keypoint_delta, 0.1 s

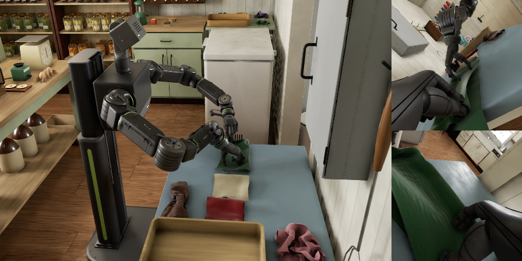R 131 902 1381, 0 100 -1, 99 0 15, 46, tips 12 10 104, 20 69 105, 5 68 105, -8 34 55, -18 33 50. L 132 891 1576, 5 88 -47, -9 47 88, 0, tips 12 -36 106, 21 -42 106, 2 -39 106, -8 -36 47, -18 -35 43. Base. Camera 1675, -1 47 88, 100 3 0

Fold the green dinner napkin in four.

R500501500505499500496499498t500500500i500500500m500500500r500500500l500499499 L497500501503502503506497495t501483495i496508497m502507496r500501501l500500500 B500500500
